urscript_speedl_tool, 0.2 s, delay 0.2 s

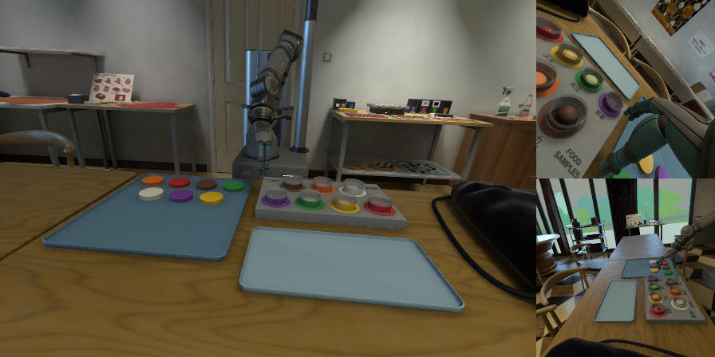R -1 211 646, 0 100 0, -3 0 -100, 78, tips 12 -6 104, 20 84 105, 6 84 105. Base. Camera 299, 2 36 93, 100 -4 0

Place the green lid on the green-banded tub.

speedl(in_tool([-0.102, -0.024, 0.100, -0.03, -0.02, 0.21]), a=5)
rq_move(11)
set_thumb([0.000, 0.000, 0.000])
set_index([0.000, 0.000, 0.000])
set_middle([0.000, 0.000, 0.000])
set_base([0.000, 0.000, 0.00])
